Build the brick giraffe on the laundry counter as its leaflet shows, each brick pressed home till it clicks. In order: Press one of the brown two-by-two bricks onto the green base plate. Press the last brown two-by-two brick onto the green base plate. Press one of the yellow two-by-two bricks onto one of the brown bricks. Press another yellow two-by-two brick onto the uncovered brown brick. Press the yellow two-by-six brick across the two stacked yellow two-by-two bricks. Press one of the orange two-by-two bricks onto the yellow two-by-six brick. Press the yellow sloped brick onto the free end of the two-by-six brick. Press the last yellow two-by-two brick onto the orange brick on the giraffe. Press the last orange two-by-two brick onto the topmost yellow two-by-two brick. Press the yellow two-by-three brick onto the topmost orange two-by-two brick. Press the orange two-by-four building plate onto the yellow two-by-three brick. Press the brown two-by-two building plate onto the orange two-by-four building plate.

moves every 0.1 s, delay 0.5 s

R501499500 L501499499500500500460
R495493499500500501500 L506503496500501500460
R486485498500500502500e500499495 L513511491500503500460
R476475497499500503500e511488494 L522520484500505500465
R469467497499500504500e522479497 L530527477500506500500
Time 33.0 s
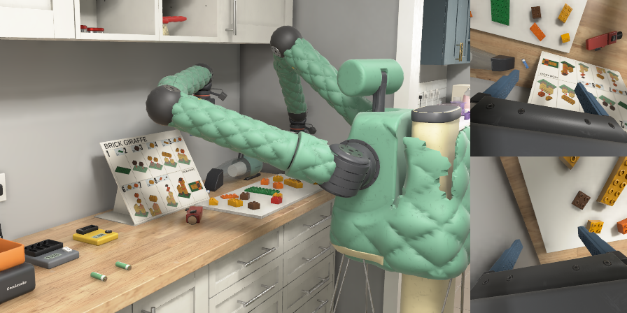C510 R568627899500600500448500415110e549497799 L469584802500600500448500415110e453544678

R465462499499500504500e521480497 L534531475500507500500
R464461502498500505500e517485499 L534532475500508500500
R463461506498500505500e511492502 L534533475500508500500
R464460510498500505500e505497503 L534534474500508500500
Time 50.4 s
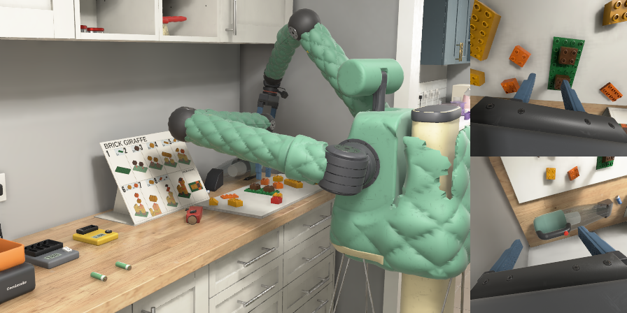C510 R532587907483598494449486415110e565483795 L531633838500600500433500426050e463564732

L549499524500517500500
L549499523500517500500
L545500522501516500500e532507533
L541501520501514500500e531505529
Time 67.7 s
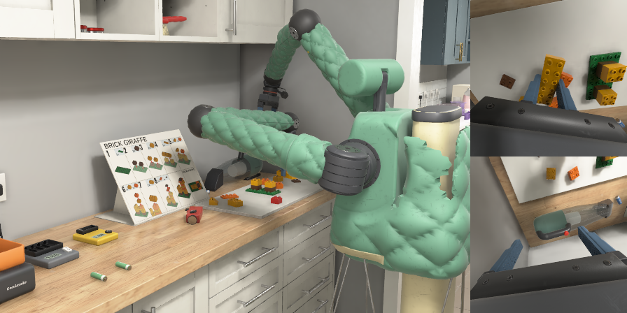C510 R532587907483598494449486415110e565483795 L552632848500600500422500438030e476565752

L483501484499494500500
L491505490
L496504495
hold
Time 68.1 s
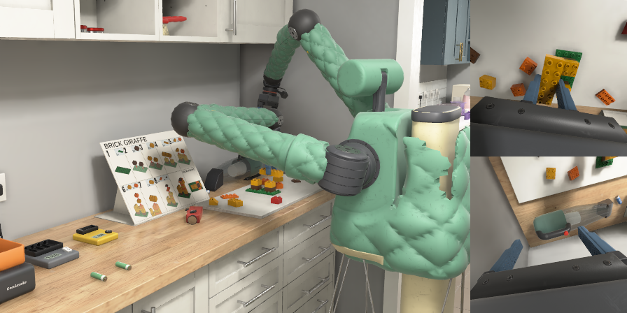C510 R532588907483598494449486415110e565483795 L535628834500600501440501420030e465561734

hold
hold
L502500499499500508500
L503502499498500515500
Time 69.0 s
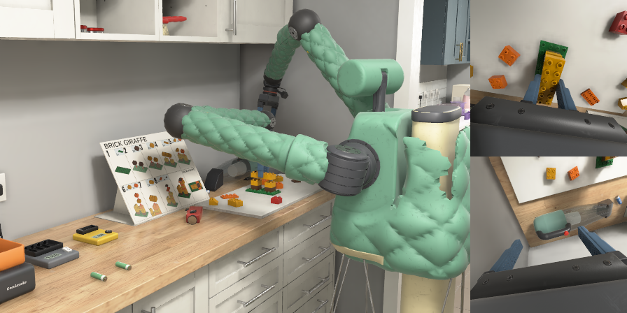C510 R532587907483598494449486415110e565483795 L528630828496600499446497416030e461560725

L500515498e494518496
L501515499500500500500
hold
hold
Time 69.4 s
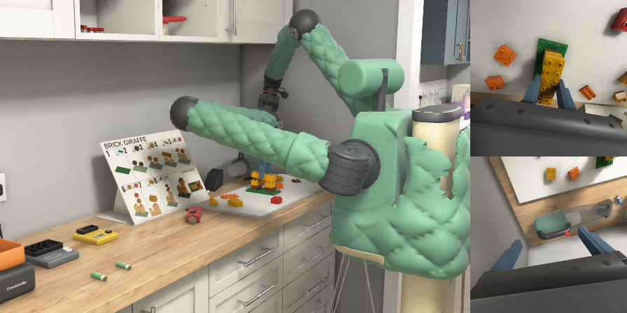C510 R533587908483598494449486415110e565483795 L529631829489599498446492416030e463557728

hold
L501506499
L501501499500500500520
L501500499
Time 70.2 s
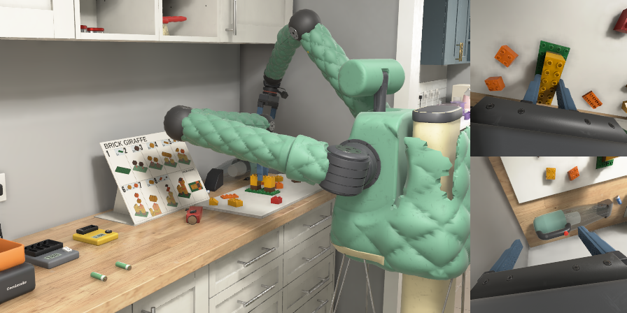C510 R532588907483598494449486415110e565483796 L528633828500600501446500416030e459563724

L501474503500497500500
L503469516500494500500
L505473530500491500500e514489523
L507491542500489500500e519497535
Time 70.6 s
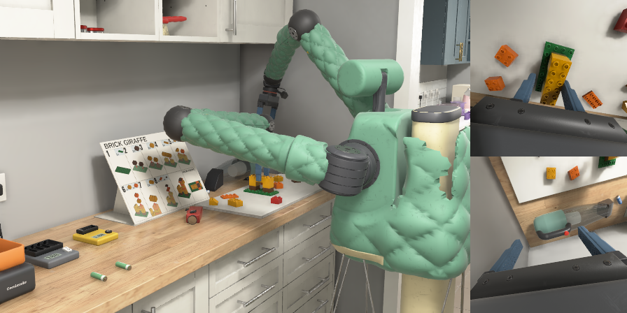C510 R532588908483598494449486415110e565483795 L528633828500600500446500416050e459563724

L507509547500488500500
L506521546501489500500
L505523542501490500500
L505522533501491500500
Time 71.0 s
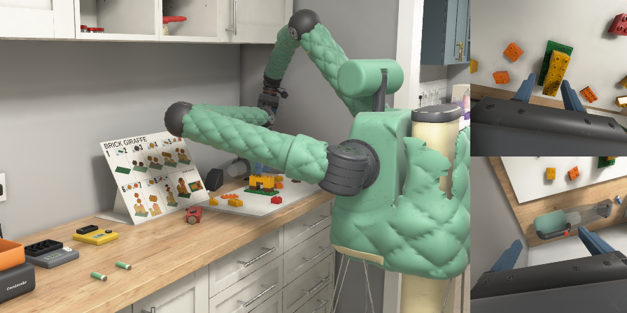C510 R532587907483598494449486415110e565483795 L528625831500600500450500414050e461559726

L504520525501493501500
L502515515501496501500e509512516
L502511508e505509509
L501505502
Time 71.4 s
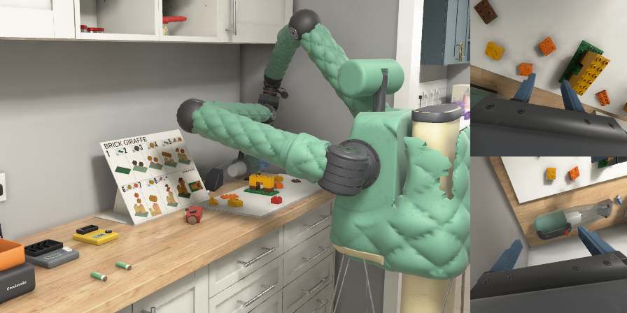C510 R532588908483598494449486415110e565483795 L531627850500600500464500407050e469560741

hold
hold
hold
L501508499
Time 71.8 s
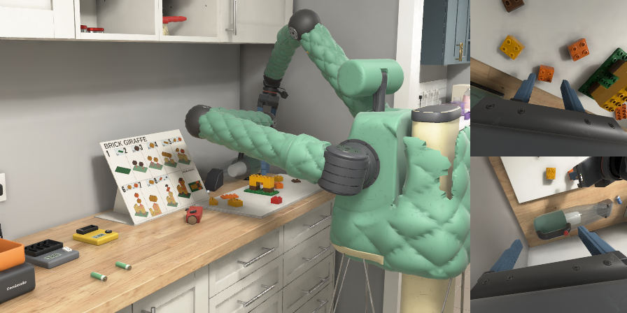C510 R532587907483598494449486415110e565483794 L532635862500600500474500403050e475565751

L500516499
L500518498
L500512499
L500506499
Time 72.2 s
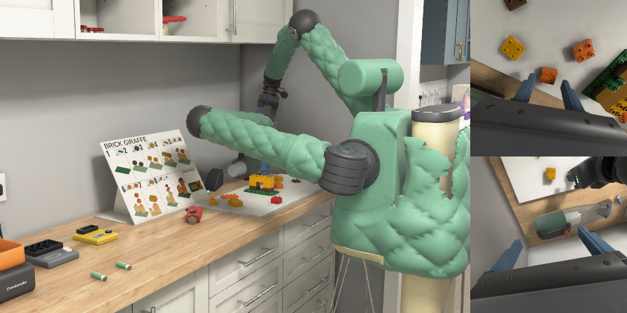C510 R532587907483598494449486415110e565483795 L532637863500600500474500403050e475565751

hold
hold
L501498498500500500473
hold
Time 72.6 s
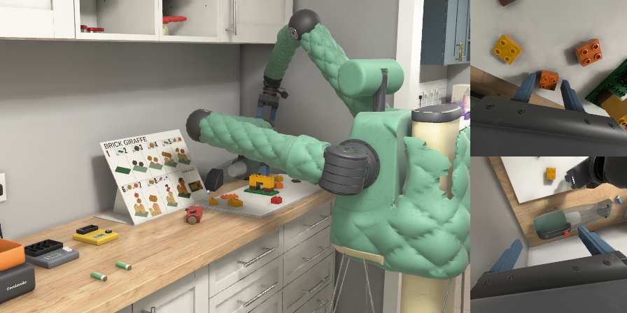C510 R532588908483598494449486415110e565483795 L532643863500600500474500403050e475568752

hold
hold
hold
hold
L500492498500501500492
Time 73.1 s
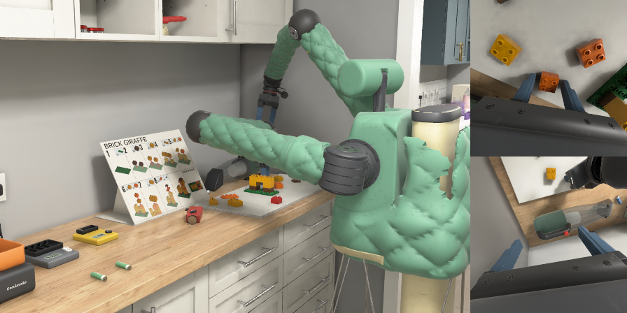C510 R532587907483598494449486415110e565483795 L532644863500600500474500403050e475570752

L500481497
L496470488500504500500e495488490
L491464475500508500500e487485478
L487465463500511500500e480487467
L485471456500512500500e478491463
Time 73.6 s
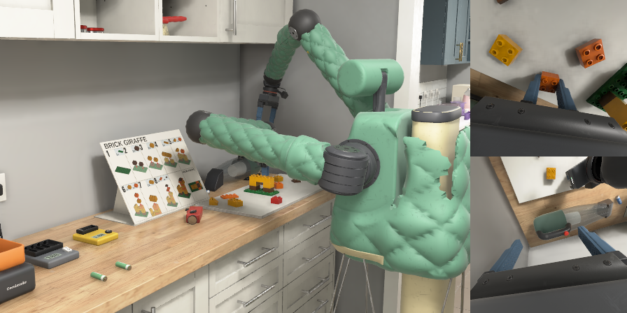C510 R532587907483598494449486415110e565483795 L532644863500600500474500403031e475570752

L484475455500512500500e478493461
L485480458499511500500e481496464
L487486463499510500500e483500467
L490494469499508500500e486504473
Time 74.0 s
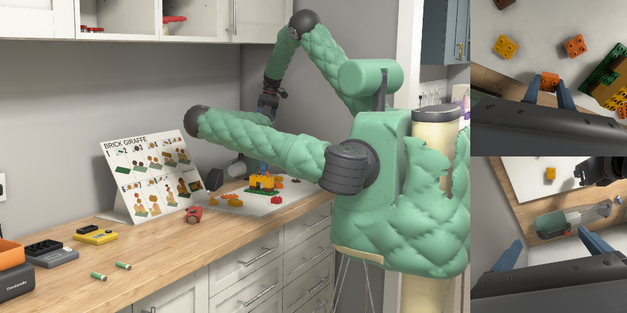C510 R532588908483598494449486415110e565483795 L531636860499600500470500405030e472564747

L493502478499505500500e490508483
L496507488500503500500e494510492
L498507495500501500500
L500503498
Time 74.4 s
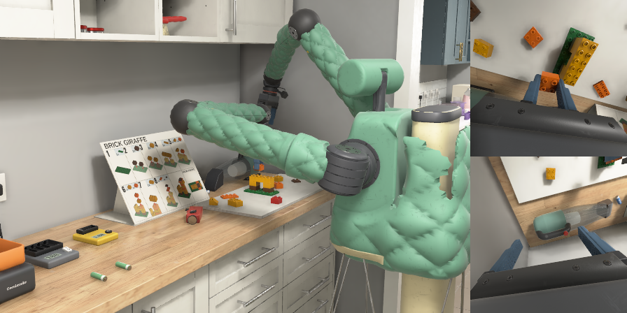C510 R532587907483598494449486415110e565483795 L524624840500600501452501412030e463558730

L501500499
hold
hold
L501501497508500501500
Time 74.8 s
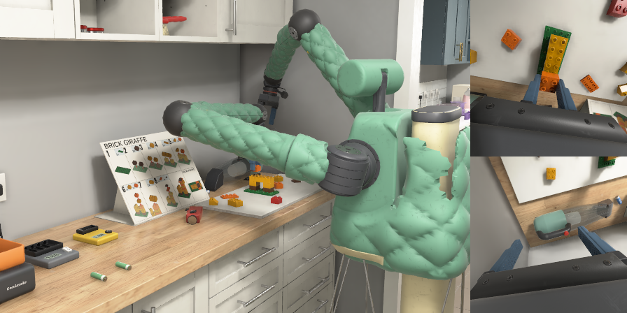C510 R532587907483598494449486415110e565483795 L520624831500600500445500417030e459559722

L501504497515500503500
L501503497512500502500
L500500500503500500500
L500501503493500499500
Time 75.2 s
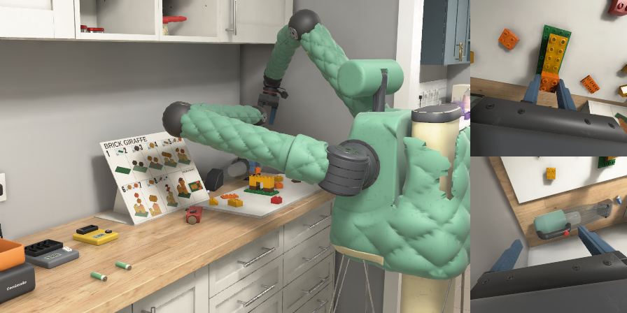C510 R532587907483598494449486415110e565483795 L520625831500600500445500417030e459560721

L501503503486500498500
L501507501488500498500
L501511499
L500510498
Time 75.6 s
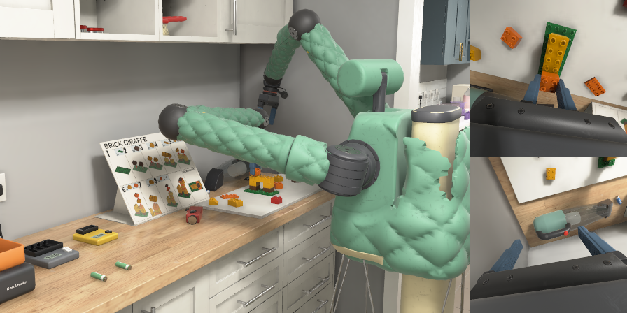C510 R532587907483598494449487415110e565483795 L520627830497599514445510417030e457561716

hold
hold
hold
L500504498
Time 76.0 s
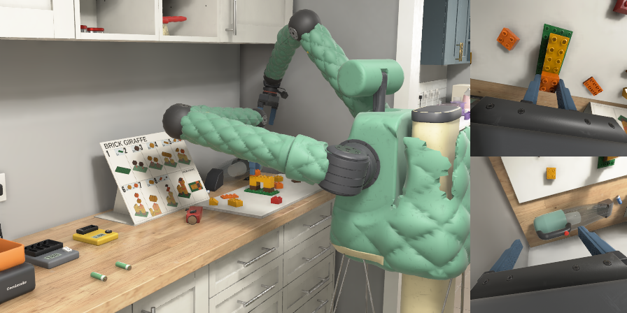C510 R532588908483598494449486415110e565483795 L520628832500600500445500417031e459561722

L500500498500500500520e499501499
hold
L500499498
hold
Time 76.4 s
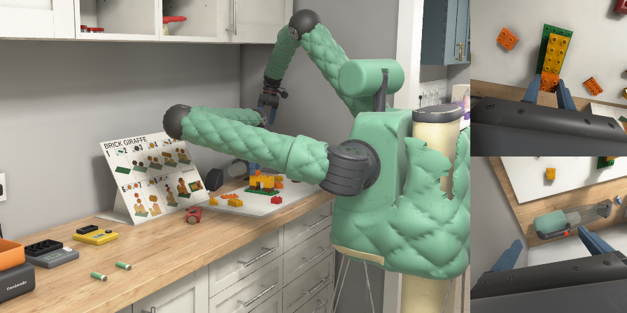C510 R532587907483598494449486415110e565483795 L520628832500600500445500417030e459562723

L501495497
L500487497
L498477495500498500500
L489473484500494500500
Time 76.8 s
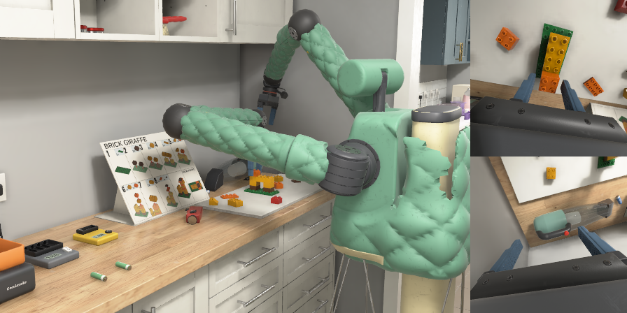C510 R532588908483598494449486415110e565483795 L520629832500600500445500417050e459561722

L480477472501491500500
L472489462500490500500e485498457
L470502459500489500500e485503455
L469508458500489500500e485508453
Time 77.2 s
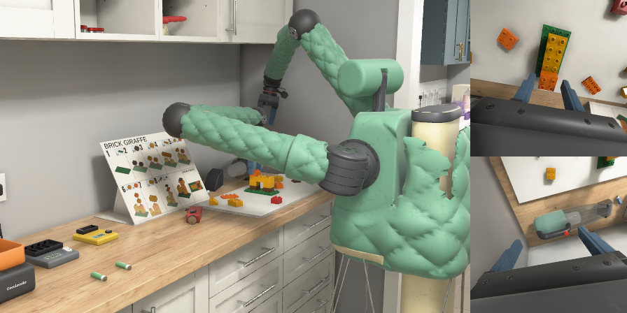C510 R532587907483598494449486415110e565483795 L520626831500600500445500416050e459560722

L470510459500489500500e487510454
L470510459500489500500
L471510459499489500500
L471510459499489500500
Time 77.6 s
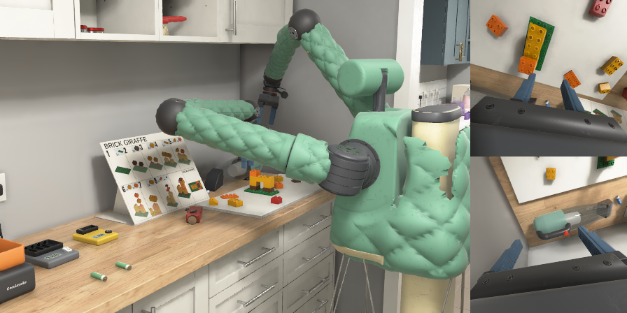C510 R532587907483598494449486415110e565483795 L511619819500600500456500410050e455556709

L471511460500489500500e494512453
L473512463500490500500e496511457
L476514467500491500500e498512464
L482515476500493500500
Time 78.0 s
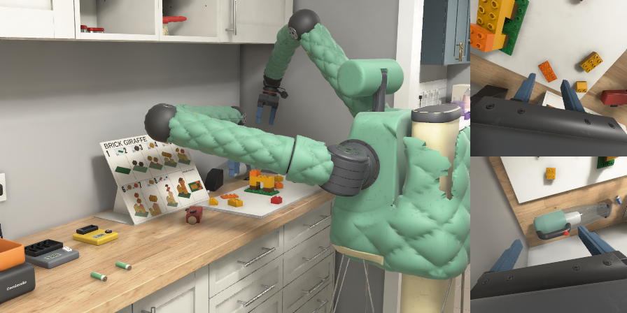C510 R532587907483598494449486415110e565483795 L498624802500600501471501404050e450558689

L488516483499495500500
L494515491499497500500
L498511496
L501505499
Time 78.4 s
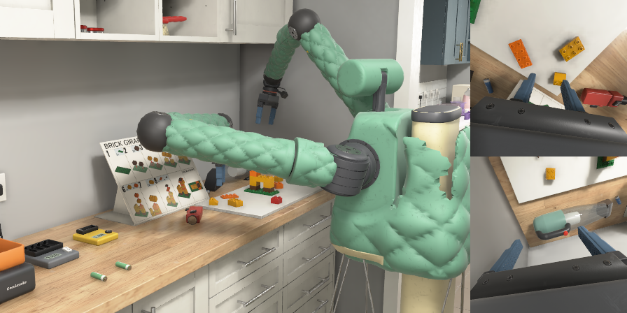C510 R532587907483598494449487415110e565483795 L486629786500600501486501401050e448562668

hold
hold
hold
hold
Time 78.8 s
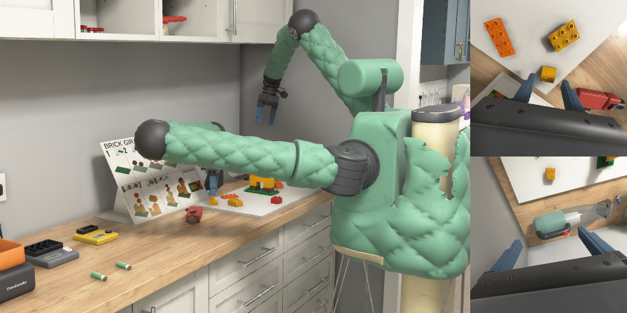C510 R532587907483598494449487415110e565483795 L481636779500600500493500400050e447566659

L501499501
L502499502
hold
L502498502
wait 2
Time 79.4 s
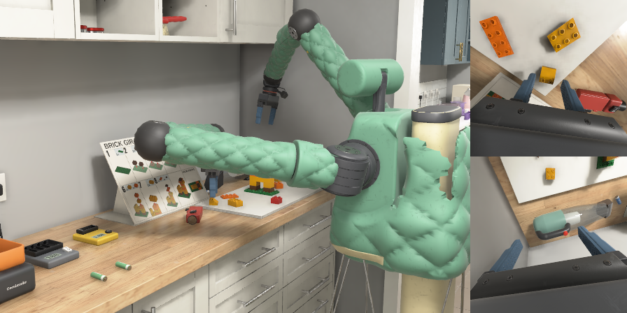C510 R532587907483598494449487415110e565483795 L481637779500600500493500400050e447567659

L501508500
L501517499
L502519499
L501514500500500501500
